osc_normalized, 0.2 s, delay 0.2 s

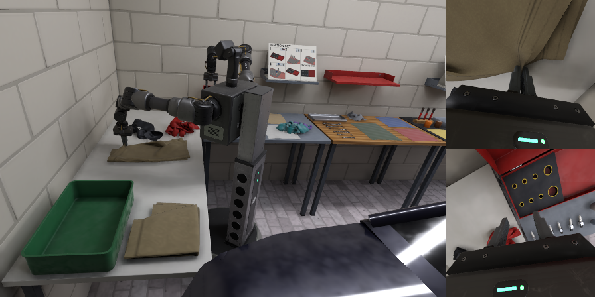R 476 -515 1082, 7 -16 -99, -91 -42 0, 50. L 665 219 828, 5 -9 -99, 86 50 0, 4. Base. Camera -552 1274 1626, 39 -80 -46, -88 -47 7

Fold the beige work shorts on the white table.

[0.000, 0.000, 0.000, 0.000, 0.000, 0.000, 0.08, -0.001, 0.066, 0.096, 0.000, -0.002, 0.021, 0.93, 0.000, 0.000, 0.000]
